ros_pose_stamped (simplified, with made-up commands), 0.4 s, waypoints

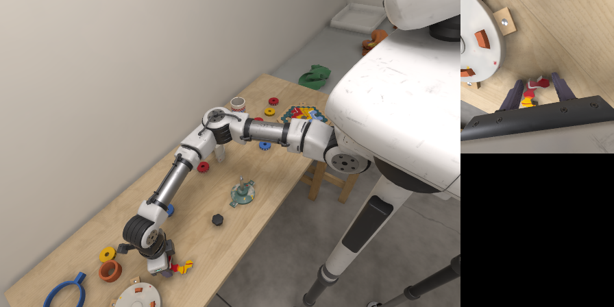R 475 496 876, -1 0 -100, 89 -46 -1, 58. Base. Camera 107 476 1662, 52 -40 -75, -68 -72 -9
pose: {position: {x: 0.4749, y: 0.4962, z: 0.8761}, orientation: {x: -0.854, y: -0.519, z: 0.004, w: 0.005}}
gripper: {position: 0.0580}
base: {forward: 0.0000, left: 0.0000, turn_left: 0.000}

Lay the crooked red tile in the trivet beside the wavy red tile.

pose: {position: {x: 0.4757, y: 0.4955, z: 0.8781}, orientation: {x: -0.854, y: -0.519, z: 0.004, w: 0.005}}
